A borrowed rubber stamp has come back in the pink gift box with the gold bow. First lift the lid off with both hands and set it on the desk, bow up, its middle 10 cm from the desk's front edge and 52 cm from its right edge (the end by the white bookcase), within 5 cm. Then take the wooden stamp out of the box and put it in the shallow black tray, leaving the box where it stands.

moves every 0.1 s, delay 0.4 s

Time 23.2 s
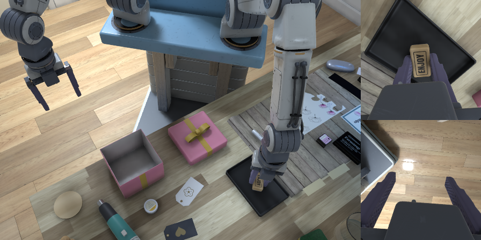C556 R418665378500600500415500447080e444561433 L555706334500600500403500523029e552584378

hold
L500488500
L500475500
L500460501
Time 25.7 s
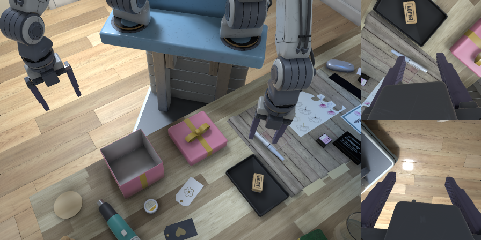C556 R418665378500600500415500447080e444561433 L554673351500600500403500523049e550562408

done
